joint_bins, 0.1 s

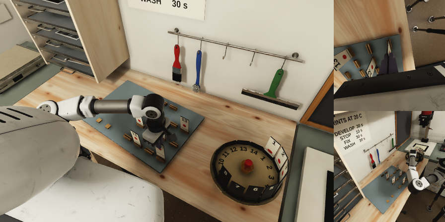R joints -62 100 71 138 69 95 27, 537 -51 139, 0 0 -100, -96 29 0, 2. Torso joints 645. Base. Camera 119 -261 844, 63 25 -74, 31 -95 -5

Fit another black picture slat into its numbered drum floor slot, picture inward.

132 138 123 123 119 126 102 0 128 128 128 128
